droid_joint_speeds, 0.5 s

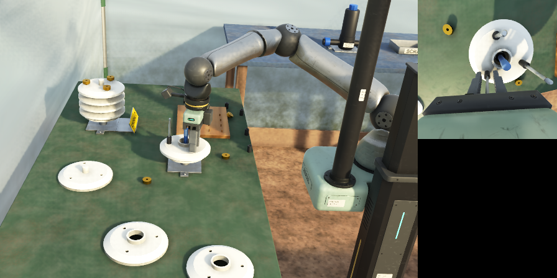R joints -50 67 83 90 -67 83 61, 0 565 92, 0 0 -100, 97 -24 0, 26. Torso joints 495. Base. Camera -1235 608 774, 88 -6 -47, -3 -100 6

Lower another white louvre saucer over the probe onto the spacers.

[-0.04, -0.13, 0.22, -0.20, 0.12, 0.29, -0.09, 0.77, 0.001, 0.000, 0.000, 0.000]
